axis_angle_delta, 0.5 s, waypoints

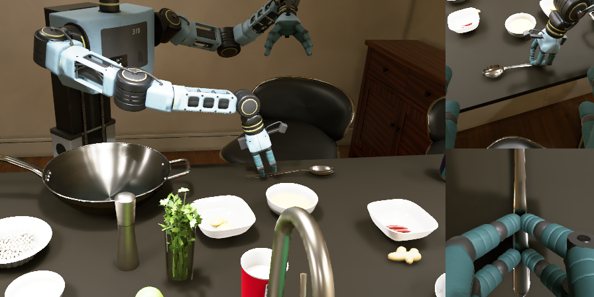R 616 61 23, 26 24 -93, 66 -75 0, 0, tips 19 -6 131, 19 7 131, -19 9 131, -19 -7 131. L 523 308 324, 45 -70 -55, -87 -49 -8, 112, tips 19 66 131, 19 -66 131, -19 -66 131, -19 66 131. Camera 1180 -1055 671, -49 76 -43, 83 56 5

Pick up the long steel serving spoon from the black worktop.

right position: -3.1 -2.8 -0.1; rotation: 0.22 0.95 0.20 0.2; thumb: 0.0 0.2 -0.1; index: 0.0 -0.4 -0.2; middle: 0.0 -0.5 -0.2; ring: 0.0 0.5 -0.2
left position: 0.0 0.0 0.0; rotation: 0.96 0.19 0.21 0.1
